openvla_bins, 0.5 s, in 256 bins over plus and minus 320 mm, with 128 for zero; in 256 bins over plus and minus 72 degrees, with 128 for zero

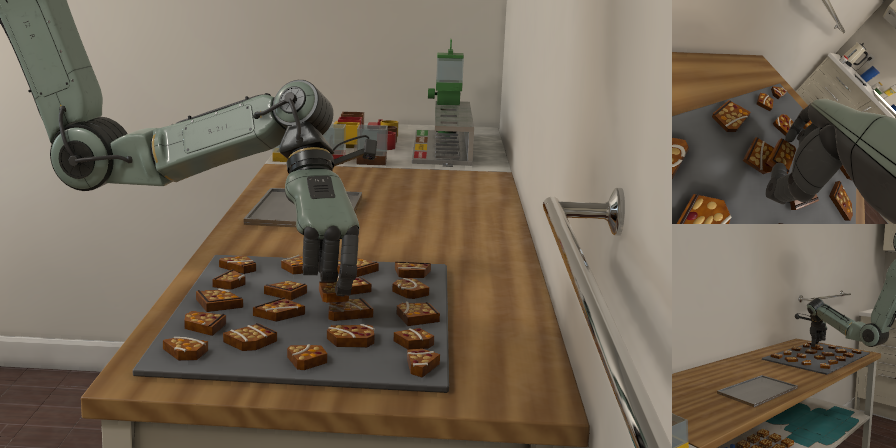R -3 90 1432, -1 97 26, 23 25 -94, 27, tips 23 24 130, 22 87 131, 8 54 76, -13 51 68. Base. Camera 513, 1 -96 -26

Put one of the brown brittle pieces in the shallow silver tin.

120 113 183 128 103 121 26 128 128 128 128 128 128 128 128 128 128 128 128 128 128 128
